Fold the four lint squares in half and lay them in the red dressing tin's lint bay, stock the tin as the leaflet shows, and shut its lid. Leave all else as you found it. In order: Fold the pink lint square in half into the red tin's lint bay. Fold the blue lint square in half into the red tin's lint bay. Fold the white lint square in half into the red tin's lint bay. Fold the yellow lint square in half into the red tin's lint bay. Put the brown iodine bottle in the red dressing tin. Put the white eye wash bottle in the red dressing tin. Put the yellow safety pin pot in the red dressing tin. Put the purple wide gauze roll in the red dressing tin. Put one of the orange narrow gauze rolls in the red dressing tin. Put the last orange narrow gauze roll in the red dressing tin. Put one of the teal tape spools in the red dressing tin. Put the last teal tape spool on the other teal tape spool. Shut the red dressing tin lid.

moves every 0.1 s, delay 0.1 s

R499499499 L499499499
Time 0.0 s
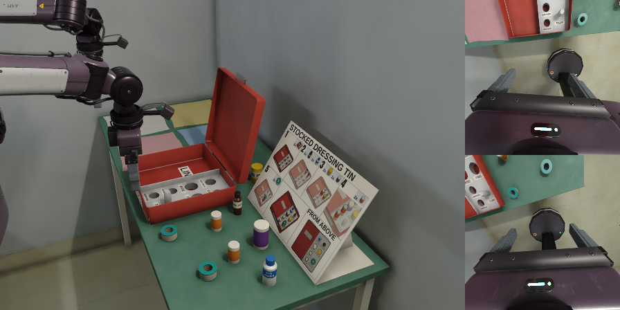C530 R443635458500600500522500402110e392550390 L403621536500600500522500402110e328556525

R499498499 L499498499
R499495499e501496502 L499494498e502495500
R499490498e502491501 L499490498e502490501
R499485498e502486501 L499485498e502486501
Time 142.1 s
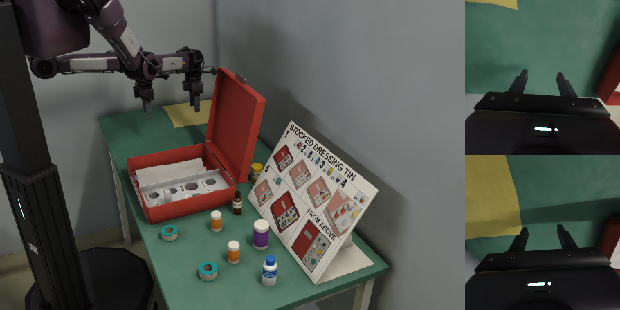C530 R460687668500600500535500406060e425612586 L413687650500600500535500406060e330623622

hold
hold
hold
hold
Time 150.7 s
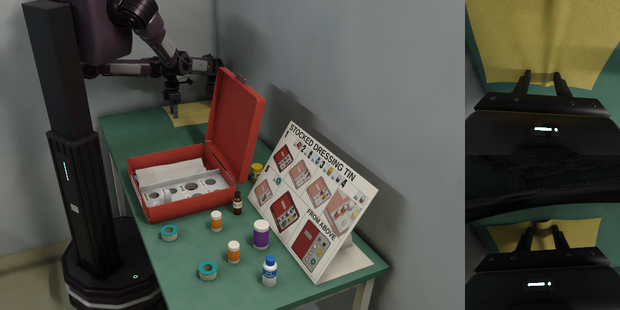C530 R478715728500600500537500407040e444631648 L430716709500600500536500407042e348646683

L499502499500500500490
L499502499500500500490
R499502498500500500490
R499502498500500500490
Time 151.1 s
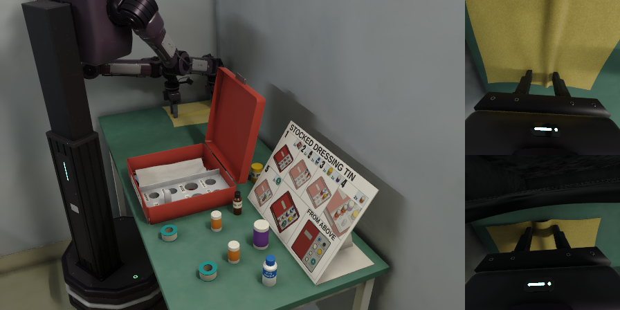C530 R478715728500600500536500407043e444631648 L430716709500600500536500407033e348646683

R499502498500500500490 L499502500500500500503
hold
hold
hold
R499502498499500501495 L499502499500500500492
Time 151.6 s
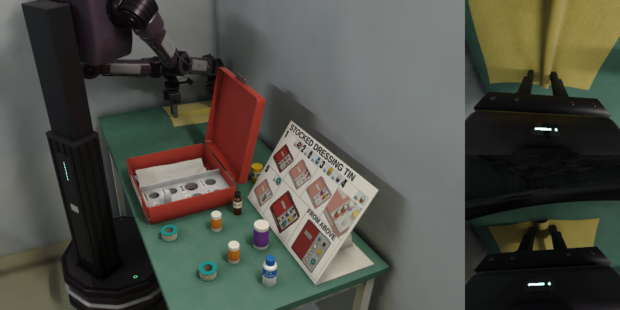C530 R478715728501600501536500407034e444632648 L430716709500600500536500407035e348646683

hold
hold
R499502497500500500500
hold
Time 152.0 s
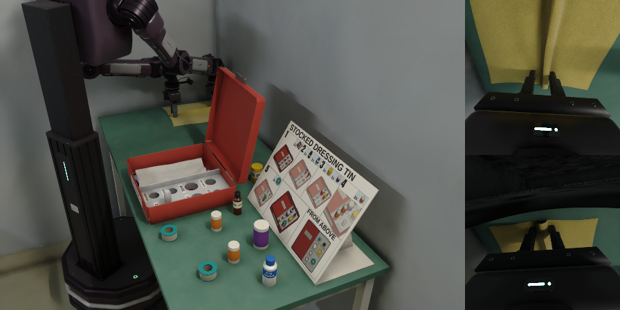C530 R478715728500600500537500407029e444631648 L430716709500600500536500407028e348646683

hold
R499502498500500500493 L499502500500500500494
hold
hold
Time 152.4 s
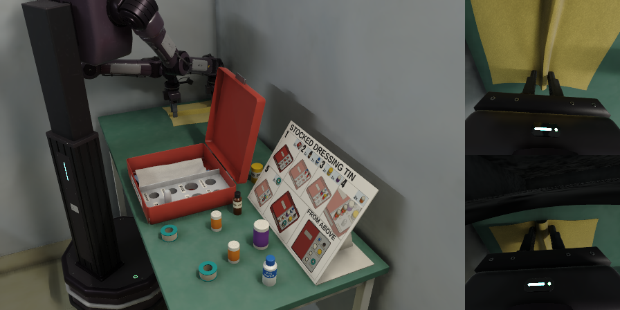C530 R478715728500600501537501407029e444631648 L430716709500600500536500407023e348646683

R499502498499500500504
hold
hold
R499502497500500500494 L499502499500500500493
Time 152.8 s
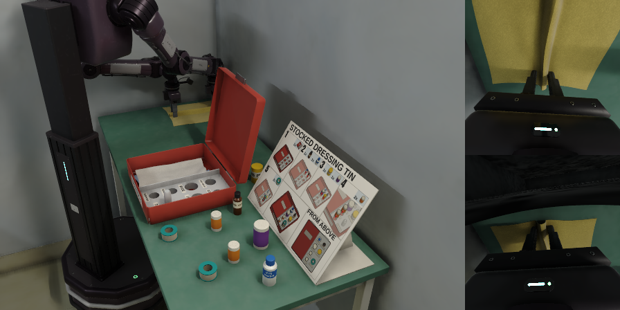C530 R478715728500600500537500407023e444631648 L430716709500600500536500407023e348646683

hold
R499502497500500500493
R499502497500500501504 L499502499500500499491
hold
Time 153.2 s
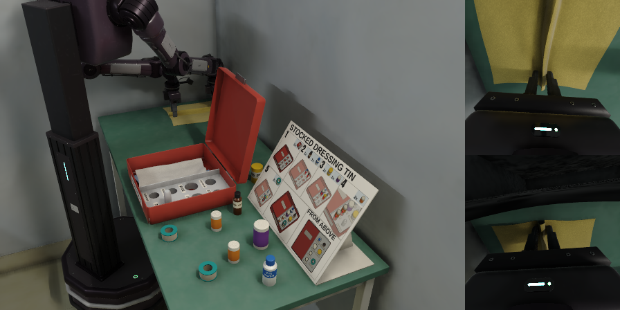C530 R478715728500600501537501407017e444632648 L430716709500600500536500407010e348646683

R499502498499500500500 L498502499500500500508
hold
hold
hold
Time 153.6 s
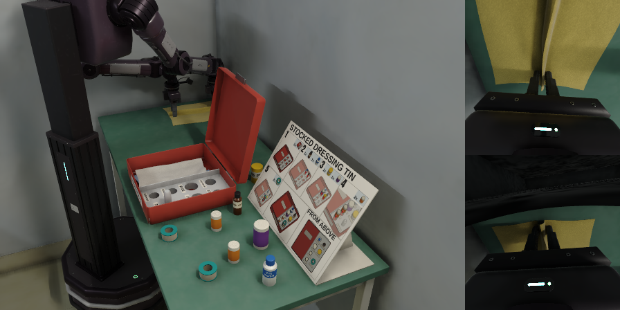C530 R478715728500600500537500407017e444631648 L430716709501600500536500407017e347646683

hold
R499502498500500500493 L498502500500500500493
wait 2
R499502498500500500504 L499502499500500501504
hold
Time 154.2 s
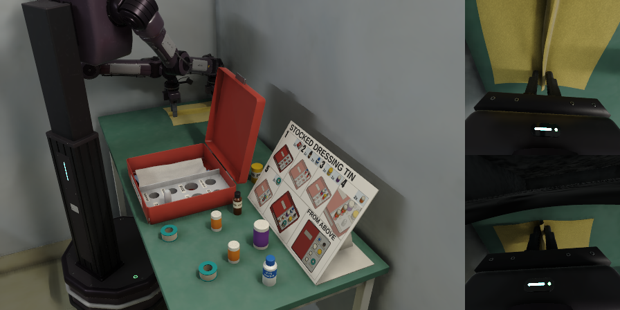C530 R478715728500600500537500407011e444631648 L430716709500600500536500407011e348646683

L499502499
R499502498499500500495 L499502499500500500495
R499502498499500500494 L499502499500500500495
R499502498500500501494 L499502499500500500494
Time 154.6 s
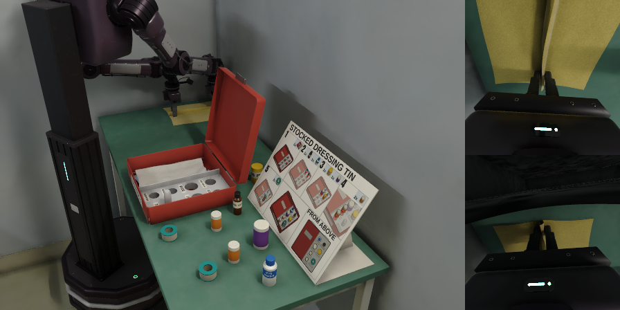C530 R478715728501600500537500407010e444631648 L430716709500600500536500407011e348646683

R499502498500500501495
R499502497
hold
hold
hold
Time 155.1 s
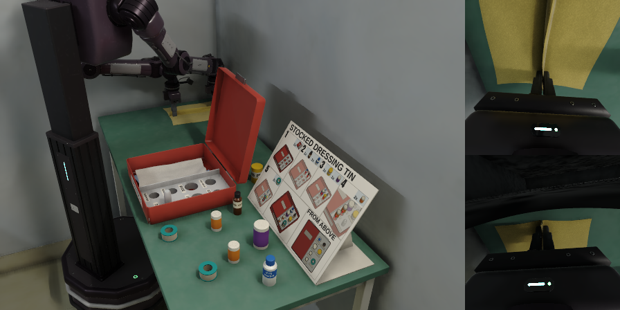C530 R478715728500600500537500407003e444631648 L430716709500600500536500407003e348646683

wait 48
R499500497 L498500499
R499494497e501490502 L498494499e500492501
R499485498e502481503 L499486500e501483502
R499477499e501478502 L500477499e502479501
R499474498e500480500 L499474499e502480499
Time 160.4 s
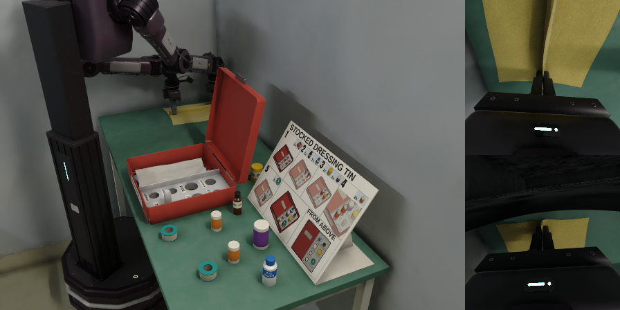C530 R478711728500600500537500407003e444626648 L430712709500600500536500407003e347640682

R498476498e501479501 L499477499e502480500
R499480499e502477503 L499481499e502479502
R500481499e502477504 L499481500e502479502
R499480499e502477503 L499481500e502480502
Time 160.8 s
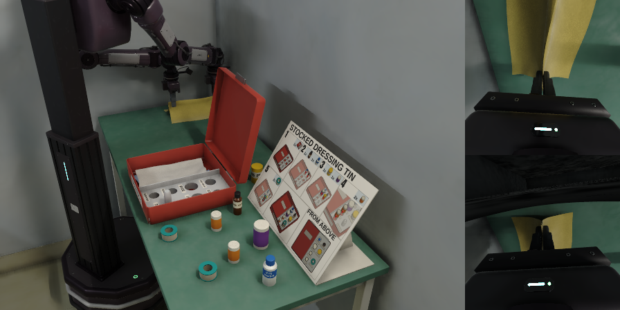C530 R478701728500600500537500407003e444618647 L430702709500600500536500407003e347632682

R499480499e502478503 L499481499e502480502
R499481498e501478503 L499482499e502480502
R499486499e502475506 L499487499e502479504
Re503483506 L499494499e502487504
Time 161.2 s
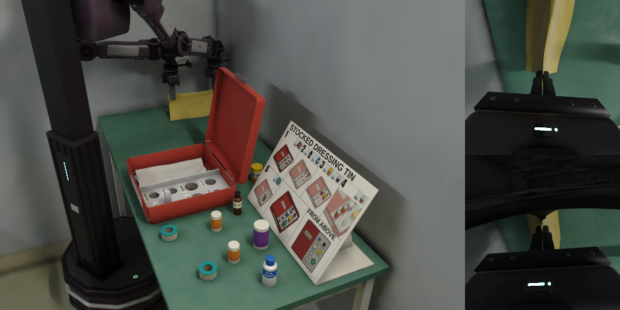C530 R478693728500600500537500407003e444609648 L430694709500600500536500407003e347623683

Le502496502
hold
hold
L499499499
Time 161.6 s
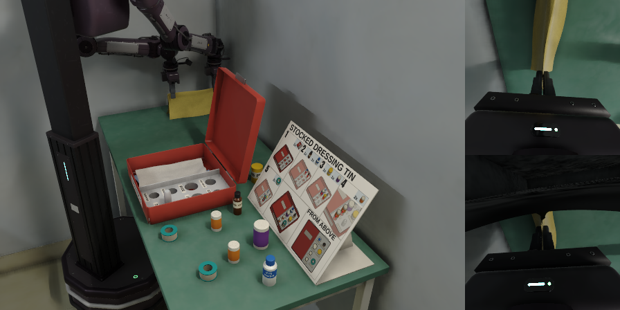C530 R478693728500600500537500407003e445607648 L430693709500600500536500407003e347622683

hold
hold
hold
R498496498 L498495499
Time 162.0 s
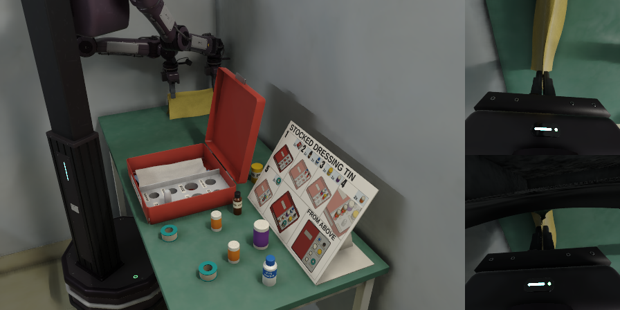C530 R478693728500600500537500407003e444608648 L430693709500600500536500407003e347622683

R497492497 L497491498
R496487495 L497487496
R496484495 L496486495
R497488496 L496488497
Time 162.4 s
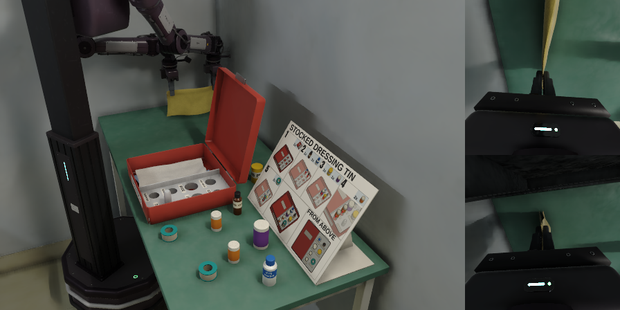C530 R476688727500600500537500407003e443611645 L429688708500600500536500407003e346623680

R498493497 L497492498
R499496499
hold
hold
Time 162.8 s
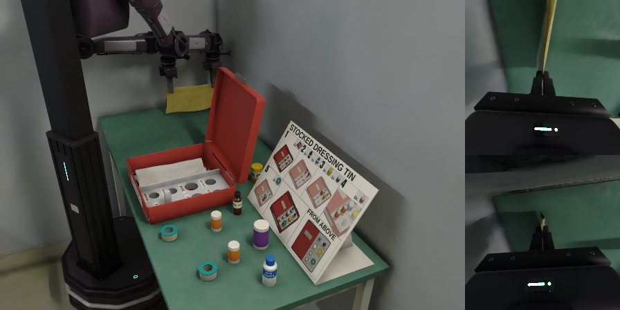C530 R476686726500600500537500407003e442611644 L428686708500600500536500407003e346623679

hold
hold
L499499499
hold
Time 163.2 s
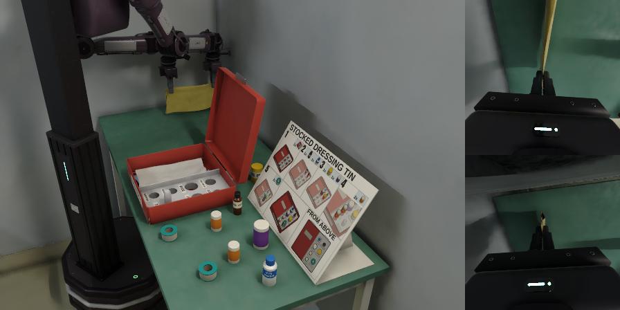C530 R476686726500600500537500407003e442611644 L428686708500600500536500407003e346623679

R499499499
hold
hold
hold
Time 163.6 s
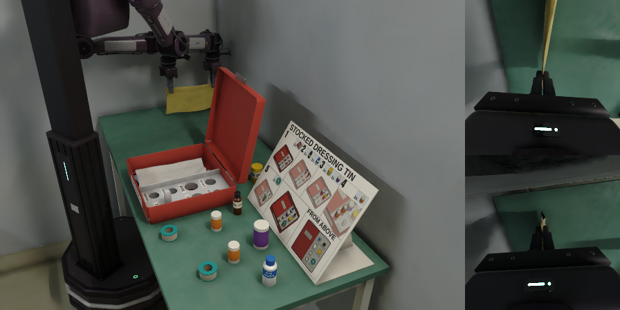C530 R476686726500600500537500407003e442611644 L428686708500600500536500407003e346623679

hold
hold
hold
hold
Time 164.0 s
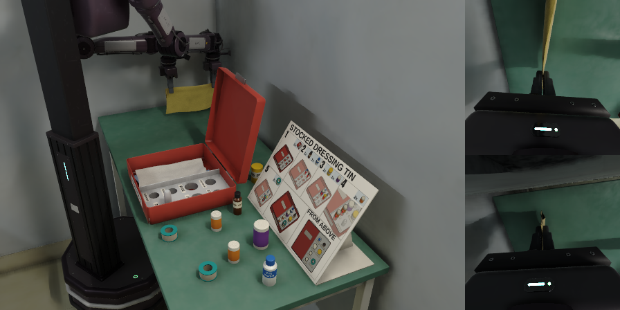C530 R476686726500600500537500407003e442611644 L428686708500600500536500407003e346623679

hold
hold
hold
hold
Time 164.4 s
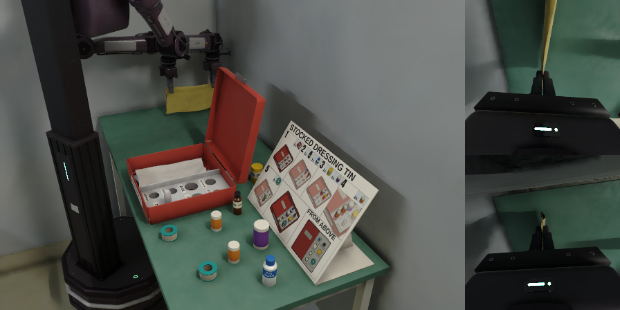C530 R476686726500600500537500407003e442611644 L428686708500600500536500407003e346623679

hold
hold
hold
B494498501
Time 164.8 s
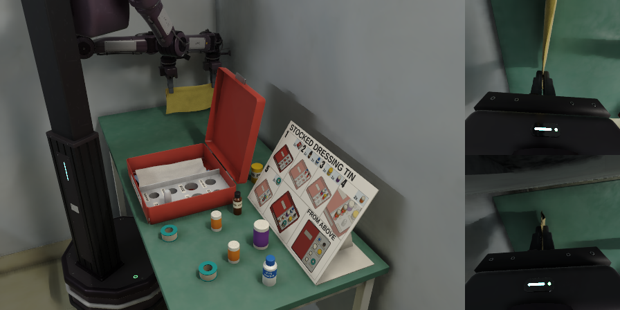C530 R476686726500600500537500407003e442611644 L428686708500600500536500407003e346623679

B483495502
B471491503
R497496494501500499500 B460487504
B451484505
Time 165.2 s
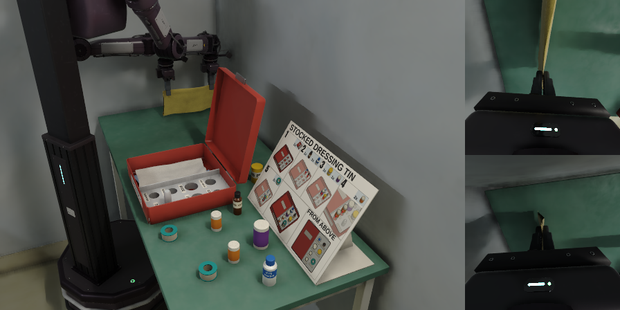C530 R471687716500600500537500407003e438612632 L424687697500600500537500407003e341623666

B445482505
B443481505
B443481506
B446482506
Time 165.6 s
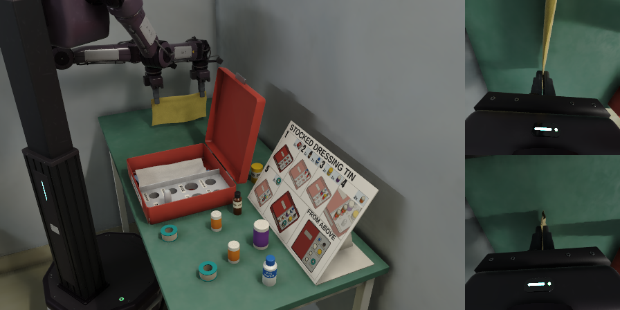C530 R462686691500600500539500408003e430612608 L415686672500600500538500408003e333623641

B452484505
B460487504
B471491503
B483495502
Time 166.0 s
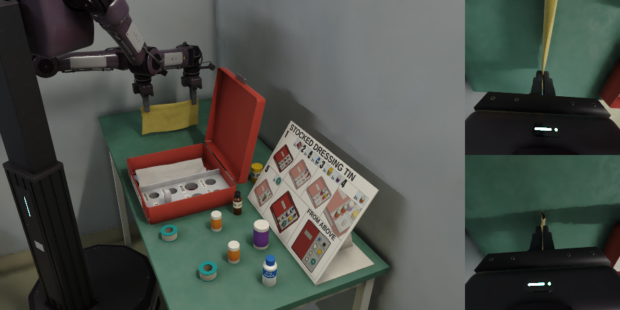C530 R456686674500600500540500408003e425611591 L409686654500600501540501408003e328623622

B494498501
hold
hold
hold
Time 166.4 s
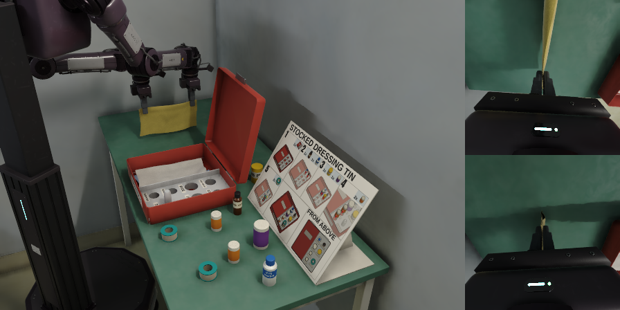C530 R455687674500600500540500409003e425611590 L409687654500600500540500408003e327623621

hold
hold
R499499497
hold
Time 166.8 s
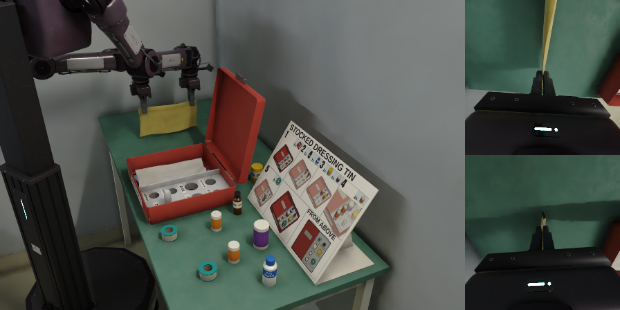C530 R455686673500600500540500409003e424612589 L408686652500600500540500408003e327623620

hold
hold
hold
hold
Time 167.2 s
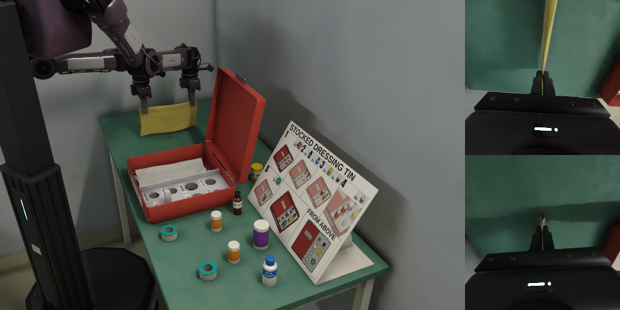C530 R455686674500600500540500409003e425612589 L409686653500600500540500408003e327623621

hold
hold
hold
hold
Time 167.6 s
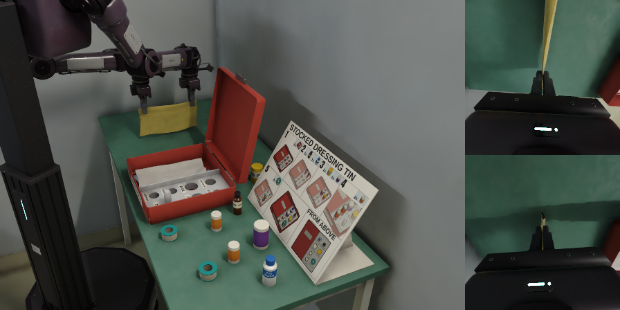C530 R455686673500600500540500409003e425612589 L408686653500600500540500408003e327623621

hold
hold
R497496492 L497496492
R496493485 L495493485
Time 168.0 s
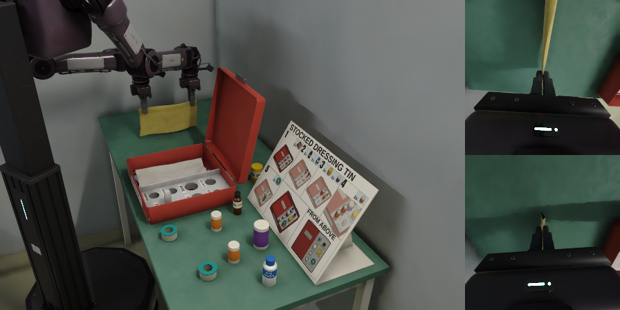C530 R455686672500600500540500409003e424613588 L408686652500600500540500408003e326623620

R494489477 L494489477
R492486471 L492486472
R492485469 L492486470
R492486470 L492486470
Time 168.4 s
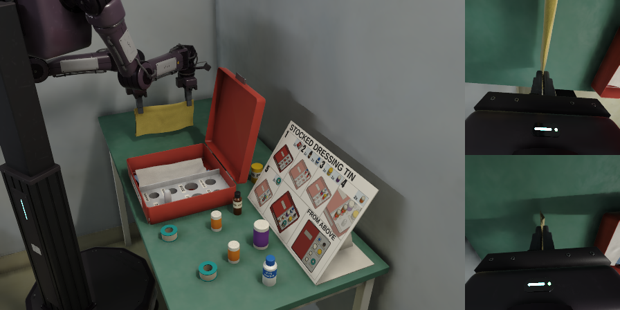C530 R452680661500600501540500408003e419620576 L405680640500600500540500408003e322625613

R492487471 L492486471
R492486470499501500500 L492487471
R492486470 L492487470
R492486471 L491486470
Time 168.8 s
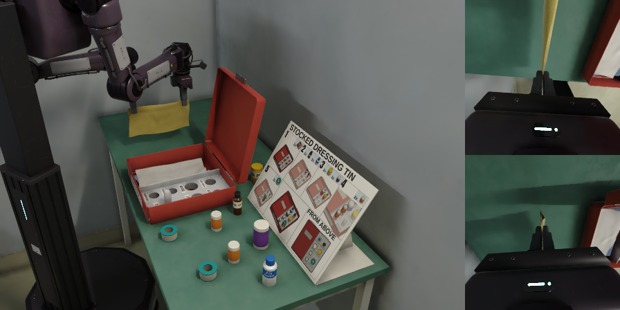C530 R449674648500600500539500408003e413624564 L402674627500600500540500408003e317625606

R492487474 L492488474
R493490478 L494490478
R495493483 L495492484
R497495488 L497494489
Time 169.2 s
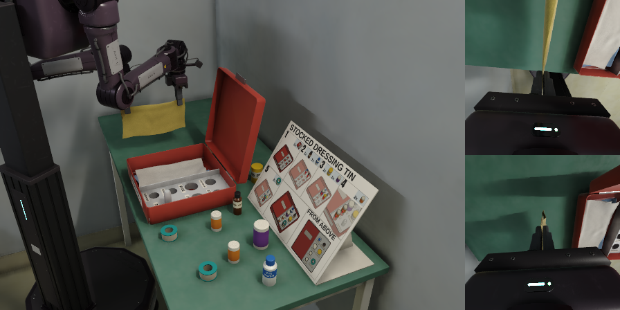C530 R446670638500600500540500408003e408625556 L399670618500600500540500408003e313625603

R498497494 L498497494
hold
hold
hold
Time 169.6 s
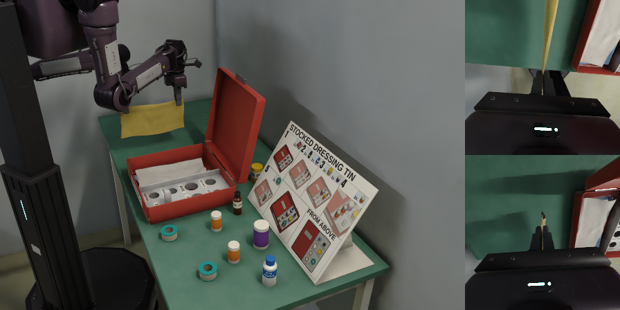C530 R446669636500600500539500408003e408625555 L399669616500600500540500408003e313625602

hold
hold
hold
hold
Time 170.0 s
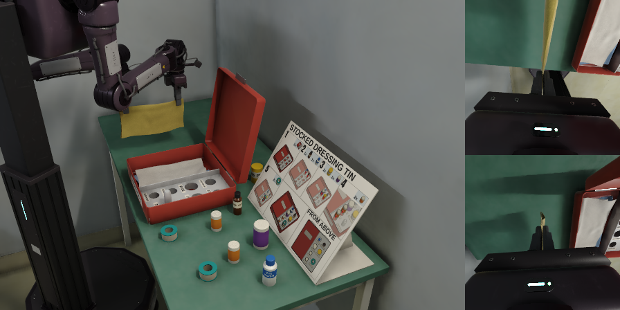C530 R446669636500600500539500408003e408625555 L399669616500600500540500408003e313625602

hold
B498497500
B492488500
B485477500
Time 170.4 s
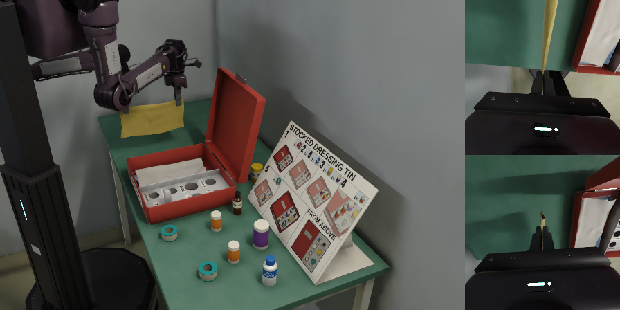C530 R446669635500600499539499408003e409625552 L400669615500600500540500408003e314625600

B478467501
L503499493501501500500 B473459501
B469452501
L500500499 B467449501
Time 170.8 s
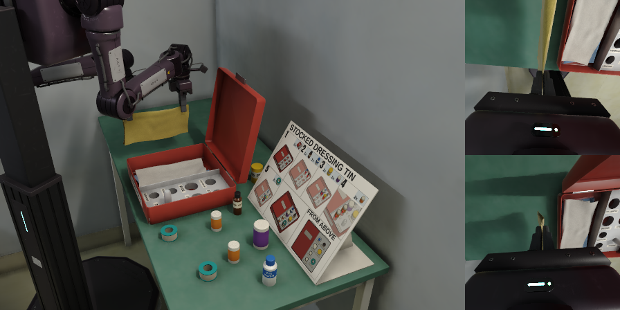C530 R455669615500600500540500408003e417625533 L408669595500600500539500408003e322625581

B467450501
B469453501
B472458501
B477465501
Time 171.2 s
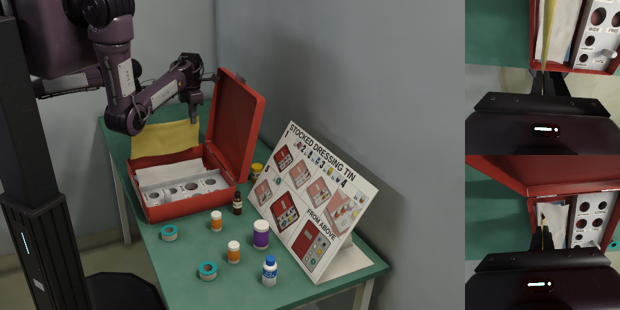C530 R466669592500600500540500408003e428625511 L419669571500600500540501408003e333625557

B484475500
B491486500
hold
hold
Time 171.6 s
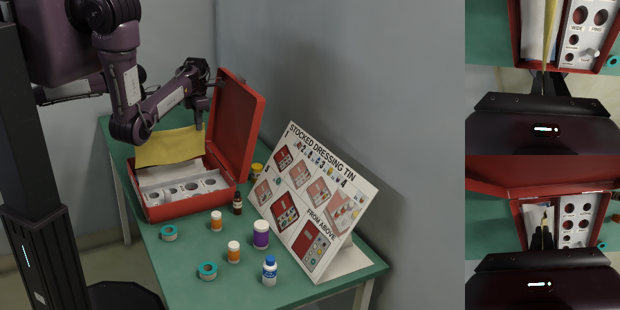C530 R469669584500600500540500408003e432625503 L423669563500600501540501408003e336625549

hold
hold
hold
hold
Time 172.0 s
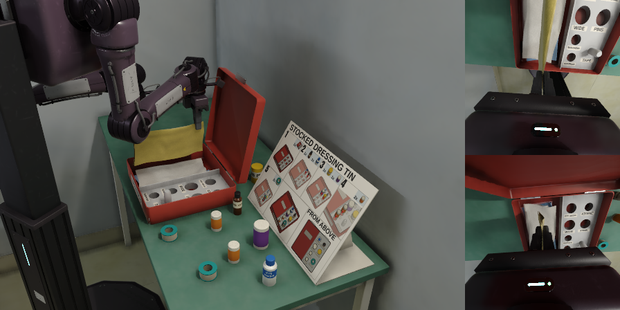C530 R469669585500600500540500408003e431625503 L422669565500600500540500408003e336625550

hold
hold
hold
hold
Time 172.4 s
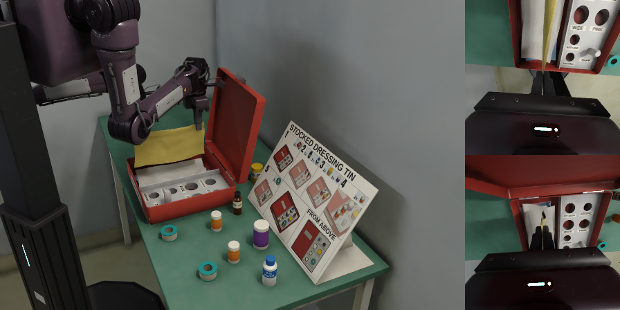C530 R469669584500600500540500408003e431625503 L422669564500600500540500408003e336625549

hold
hold
hold
hold
